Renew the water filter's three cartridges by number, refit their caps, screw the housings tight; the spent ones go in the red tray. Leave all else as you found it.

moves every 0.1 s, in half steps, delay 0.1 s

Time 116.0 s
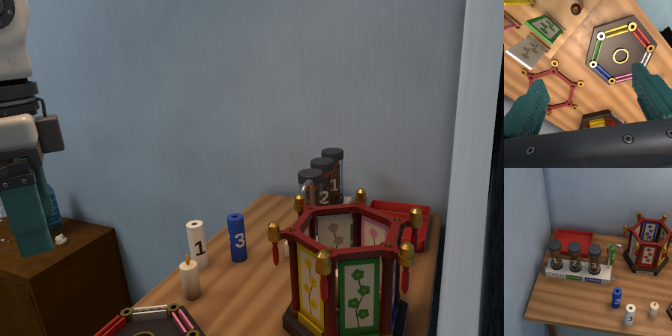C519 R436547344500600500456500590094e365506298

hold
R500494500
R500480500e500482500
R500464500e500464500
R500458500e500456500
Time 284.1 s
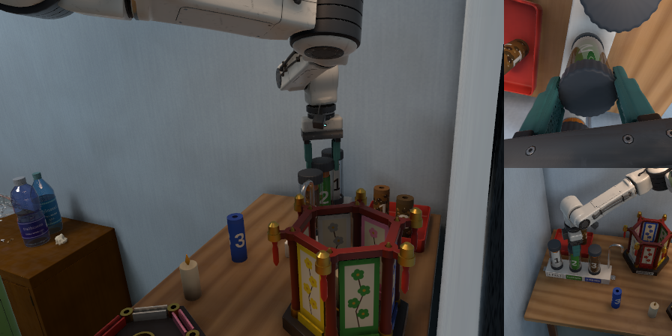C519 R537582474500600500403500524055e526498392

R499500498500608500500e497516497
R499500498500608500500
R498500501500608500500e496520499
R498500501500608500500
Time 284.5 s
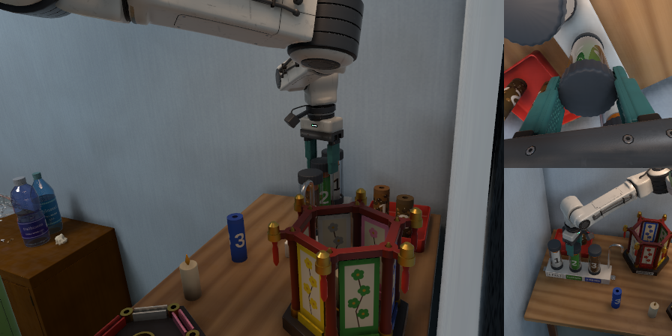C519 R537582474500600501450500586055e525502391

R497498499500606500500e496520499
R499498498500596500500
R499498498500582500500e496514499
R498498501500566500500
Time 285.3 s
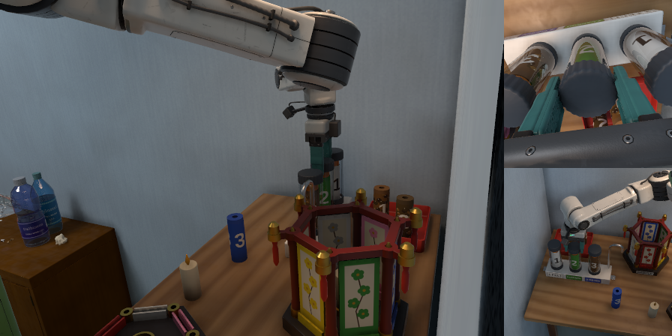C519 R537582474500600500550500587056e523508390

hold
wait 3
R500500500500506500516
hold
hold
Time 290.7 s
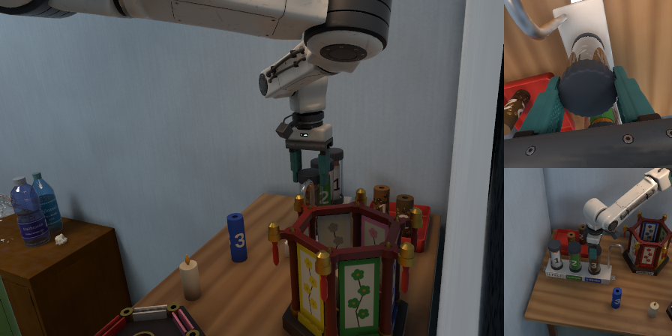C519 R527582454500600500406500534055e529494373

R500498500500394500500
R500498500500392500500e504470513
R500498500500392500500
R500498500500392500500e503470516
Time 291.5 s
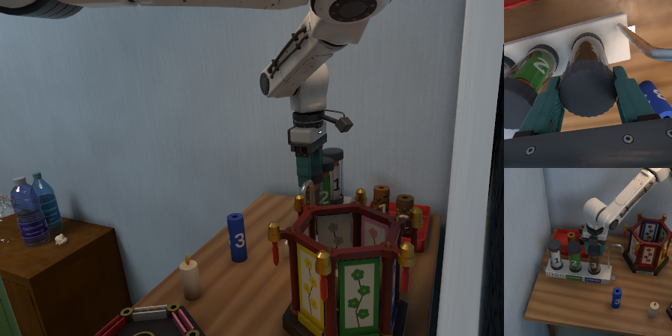C519 R527582454500600500466500406055e531483378

R500498500500392500500e501476515
R500498500500392500500
R500498500500392500500e499476511
R500498500500404500500
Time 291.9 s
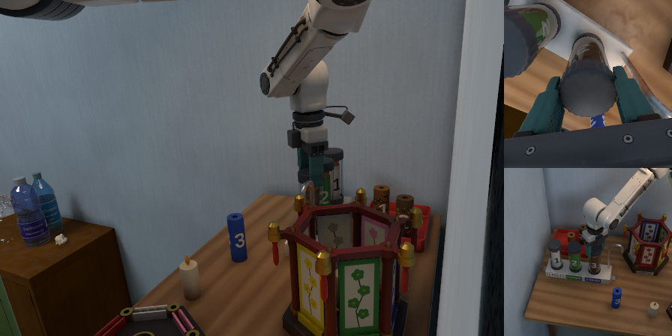C519 R527582454500600500543500410055e531479380

R500498500500426500500
R500498500500452500500
hold
hold
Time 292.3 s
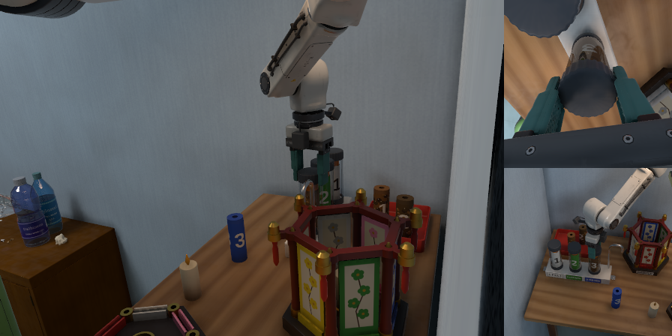C519 R527582454500600500580500440055e531477381

hold
R500500500500500500512
hold
hold
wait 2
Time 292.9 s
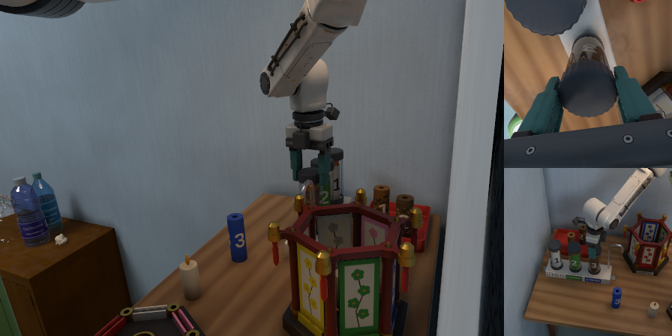C519 R527582454500600500580500440066e531477381

hold
R497498499500514500500e500496500
R497498499500538500500
R500500500500566500500
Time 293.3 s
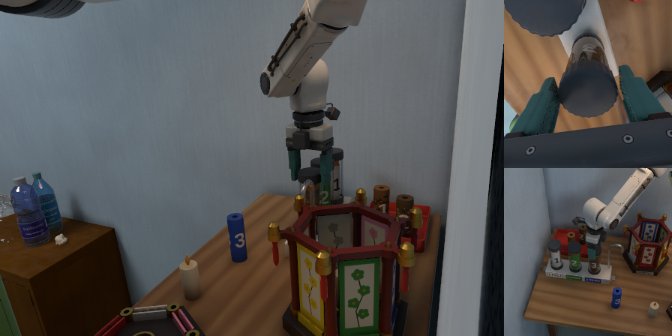C519 R526582454500600500575500434067e531477381

R500500500500592500500e501516496
R500498500500606500500
R500498500499612498500e500516494
R500500500500614500500
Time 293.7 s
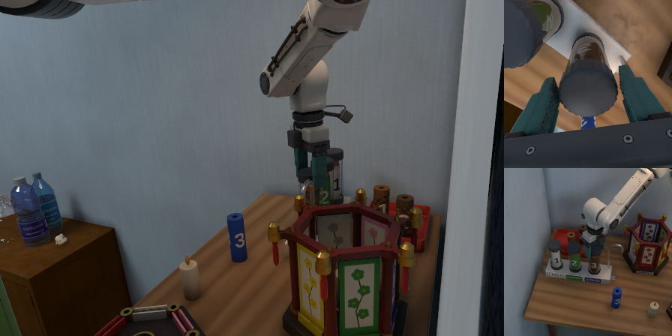C519 R527582454500600500517500401067e531481379

R500500500500612500500e499522492
R499500498500612500500
R498500501500612500500e499522490
R500500500500614500500
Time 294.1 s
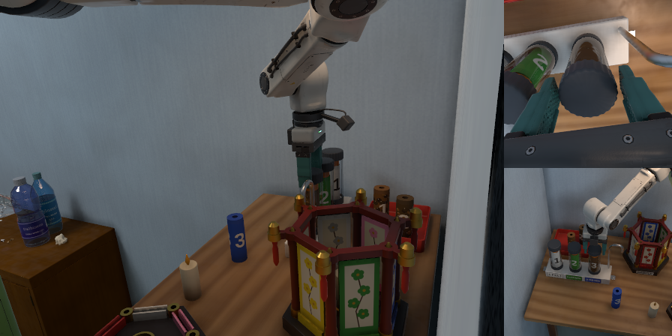C519 R526582454500600500439500421067e530486376

R500498500500614500500e498524486
R500500500500612500500
R498500501500612500500e496526489
R500500500500612500500
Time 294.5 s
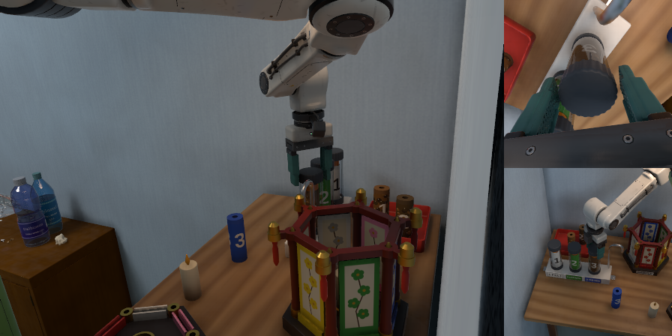C519 R527582454500600500400500492067e530492374

R500498500500612500500e495528491
R500500500500614500500
R500500500500614500500e492532490
R497500499500612500500
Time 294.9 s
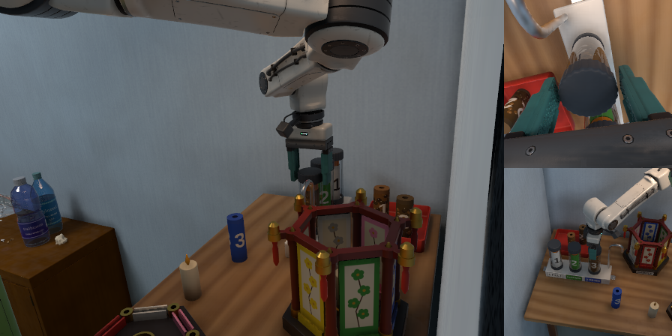C519 R527582454500600500427500569067e528499371

R500498500500612500500e491532490
R498500501500600500500
R500500500500578500500
R499500498500550500500e497512497
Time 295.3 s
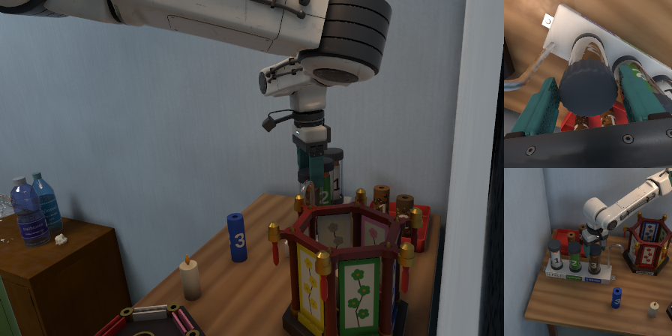C519 R527582454500600500495500600067e526506370

R500498500500522500500
hold
hold
R500500500500500500460
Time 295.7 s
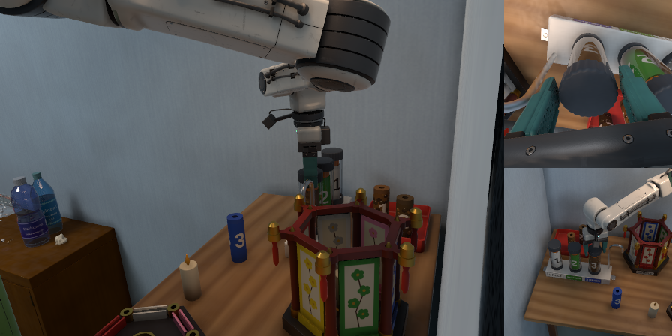C519 R527582454500600500510500599067e526505370

R500500500500500500460
R500500500500500500460
hold
R500500500500500500460
R500500500500500500490
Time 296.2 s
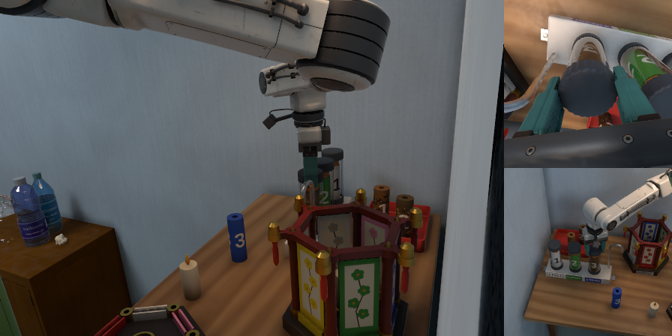C519 R527582454500600500511500599055e526505370

R500500500500486500490
R500500500500464500490
R500500500500436500500
R500498500500412500500e509470508
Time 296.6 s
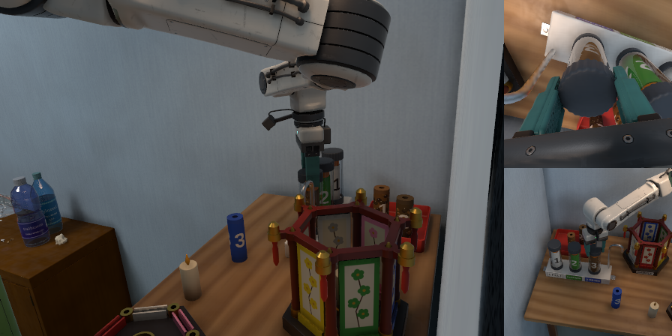C519 R527582454500600500485500599055e527504370

R500498500500398500500
R500498500500394500500e509464510
R500498500500392500500
R500498500500392500500e508466510
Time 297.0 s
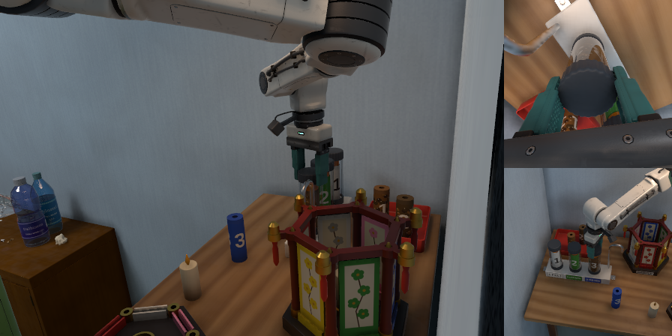C519 R527582454500600500421500561055e529497372

R498498501500392500500
R498498501500394500500e506468511
R500498500500394500500
R500498500500392500500e504468513
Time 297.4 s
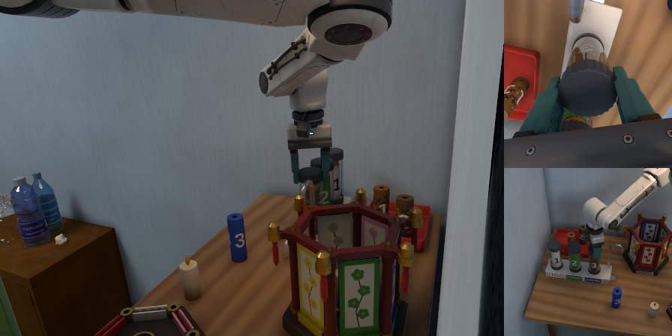C519 R527581454500600500401500487055e530490374

R500498500500392500500
R500498500500392500500
R500498500500392500500e502476512
R500498500500394500500
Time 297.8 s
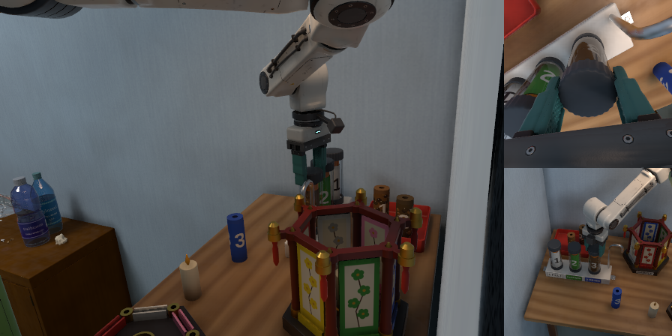C519 R527581454500600500440500420055e531485377

R498498501500394500500e501472516
R498498501500392500500
R500498500500392500500
R499498498500392500500e500482513
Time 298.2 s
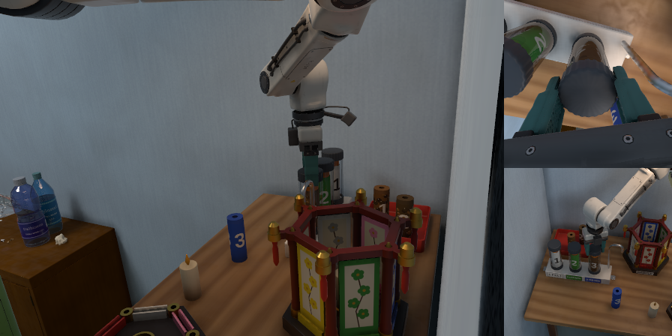C519 R527581454500600500514500401055e531480379

R499498498500392500500
R500498500500392500500e499476515
R498498501500404500500
R498498501500426500500
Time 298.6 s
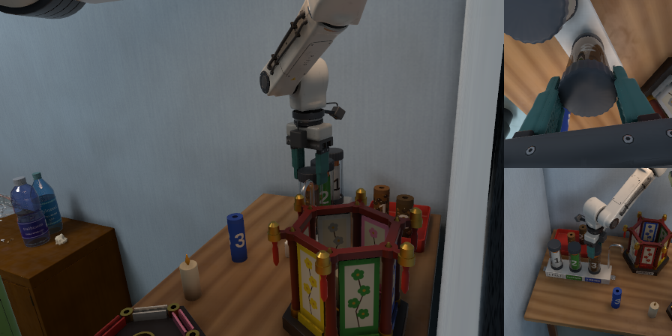C519 R527581454500600500579500438055e531476382

R499500498500454500500
R499500498500478500500
hold
hold
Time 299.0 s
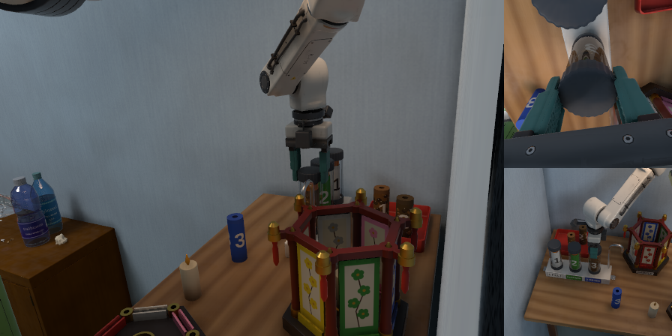C519 R527581454500600500590500457055e531476382

R500500500500502500512
hold
hold
hold
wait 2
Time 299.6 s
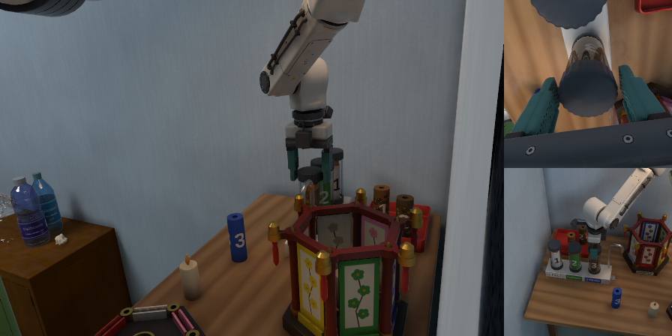C519 R527581454500600500590500456067e531476382

R500498500500504500500
R498498501500524500500
R498500501500552500500e502502499
R500500500500580500500
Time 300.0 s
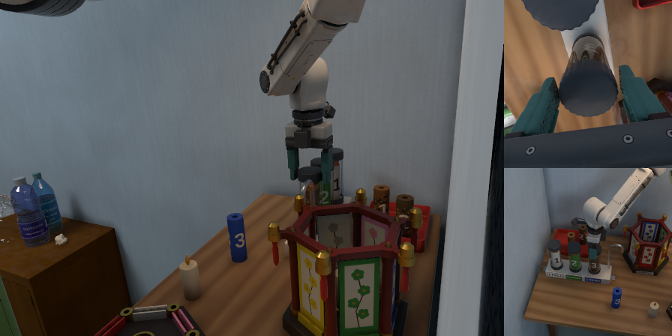C519 R526581454500600500580500440067e531476381

R500498500500600500500
R499498498500610500500e501514489
R499500498500612500500
R500500500500614500500
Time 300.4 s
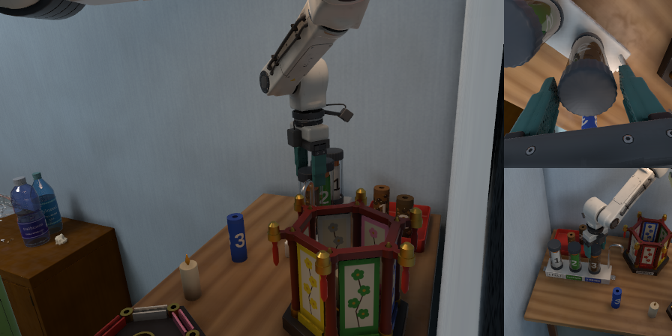C519 R527581454500600500516500401067e531479379

R500500500500614500500e500524487
R500500500500612500500
R498498501500612500500e499522490
R498500501500612500500
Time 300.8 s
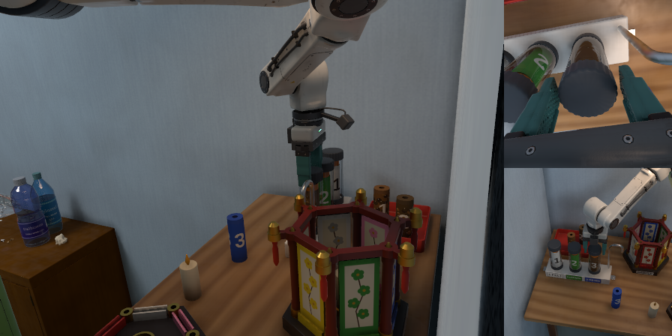C519 R526581454500600500437500422067e531485376

R500500500500612500500e498522494
R500500500500614500500
R500498500500614500500e497524491
R498500501500612500500
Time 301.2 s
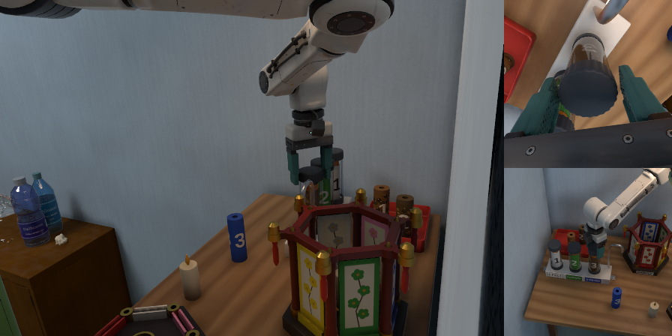C519 R526581454500600500400500494067e530490374

R500500500500612500500e495530491
R500500500500614500500
R500500500500612500500e494528489
R500500500500612500500
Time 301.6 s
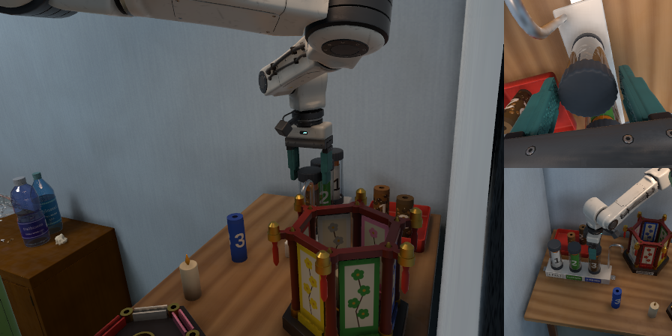C519 R527581454500600500428500569067e529497372

R500500500500608500500e492530490
R500498500500590500500
R500498500500566500500
R498500501500536500500
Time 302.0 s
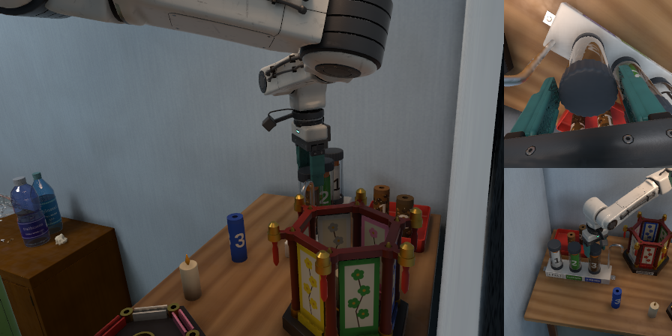C519 R527581454500600500486500599067e527503370

hold
hold
R500500500500500500460
R500500500500500500460
R500498500500500500460
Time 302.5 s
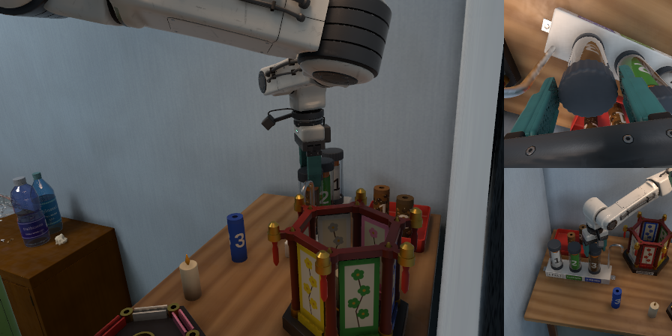C519 R527581454500600500492500600067e527504370

Re502492499
R498498501500498500460
R498500501500498500490
R500500500500496500490
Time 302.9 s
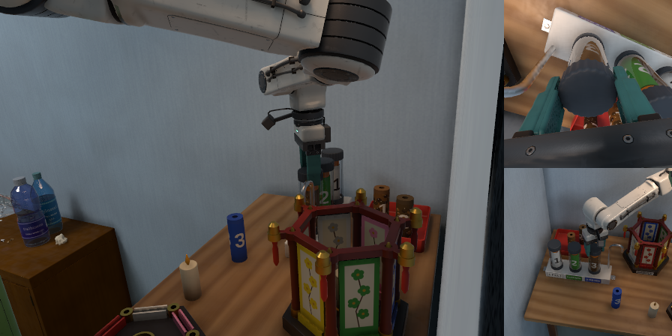C519 R527581454500600500491500600055e527503370

R499500498500476500490
R499500498500452500500
R500498500500424500500e508474504
R498498501500404500500
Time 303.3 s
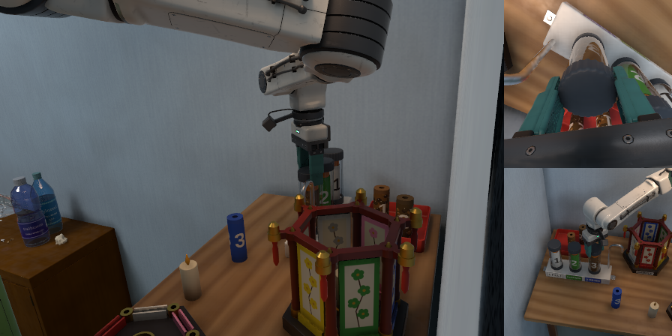C519 R527581454500600500459500591055e528500371

R498498501500394500500e509464508
R498498501500392500500
R500498500500392500500e506468513
R499498498500392500500
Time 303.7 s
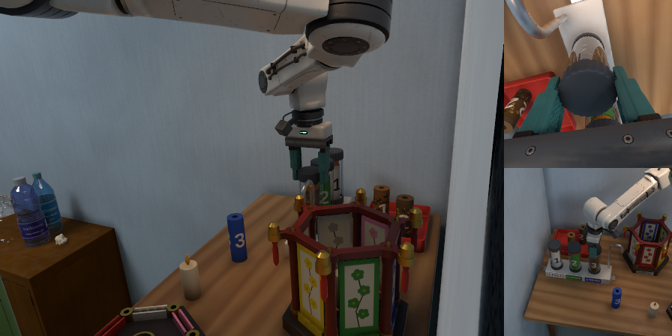C519 R527581454500600500406500535055e530493373

R499498498500394500500e504472513
R500498500498394501500
R498498501498392501500e503472516
R498498501500392500500
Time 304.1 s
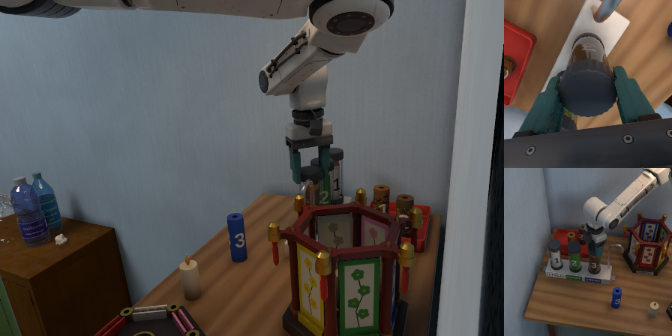C519 R527581454500600500409500459055e530487375

R499498498500392500500e502472514
R499498498500392500500
R500498500500394500500
R500498500498394501500e500480513
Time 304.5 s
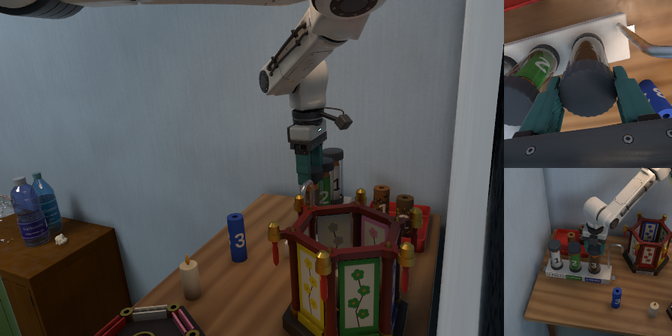C519 R527581454500600500465500406055e531483377

R500498500500392500500e500476513
R500498500500392500500
R500498500500392500500e500478513
R500498500500394500500
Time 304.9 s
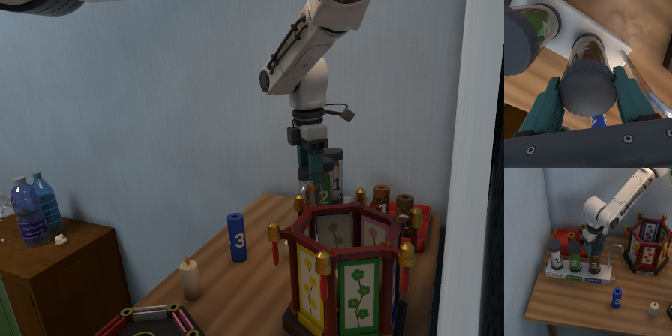C519 R527581454500600500542500409055e531478380

R500498500499394498500e501478515
R500498500499396498500
R500498500500414500500
R499498498500438500500
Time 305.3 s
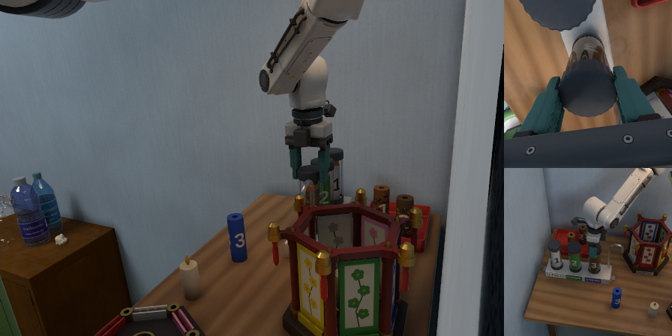C519 R527580454500600500592500460055e531475382

R499494498500466500500e500488500
R500490500
hold
hold
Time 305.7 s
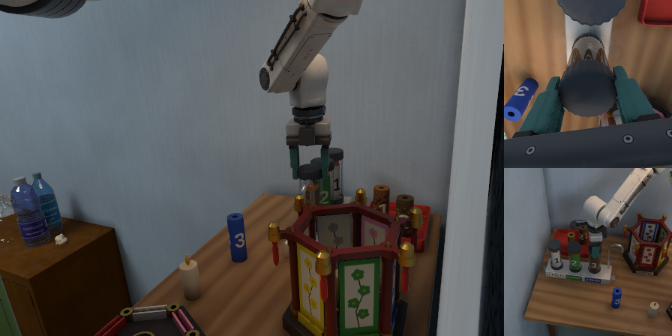C519 R527579454500600500597500474055e530473382

hold
R498484501
R500466500
R500438500e499456490
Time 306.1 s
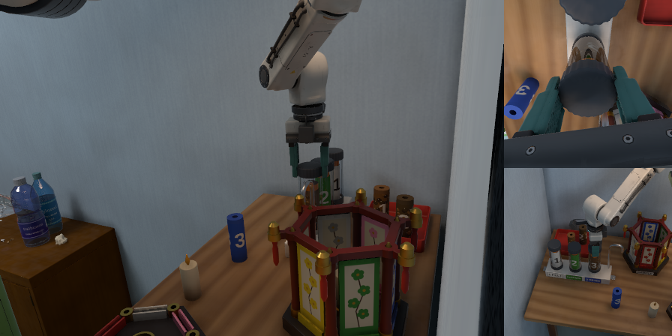C519 R527576454500600500597500474055e530471381

R500418500e496440489
R500404500e493432485
R498402501e491432484
R499402498e488434483
